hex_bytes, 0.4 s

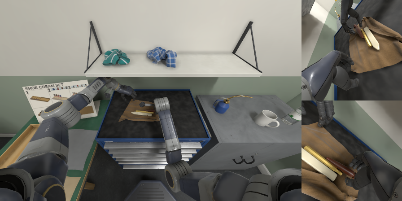R 43 568 454, 0 100 6, 4 -6 100, 36, tips 15 21 124, 20 72 125, 4 72 125, -13 73 122, -27 75 109. L -164 552 548, 5 98 17, -100 5 -3, 46, tips 15 -16 125, 22 -77 126, 4 -78 125, -13 -77 122, -27 -80 109. Base. Head 0 46. Camera 1549, 0 72 70, 100 0 0

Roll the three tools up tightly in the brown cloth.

800800800800800800DCF80089D80380D7818008007678008007668018077647FB800800800800800800841800800800800800800800800800800800800800800800800800800800800
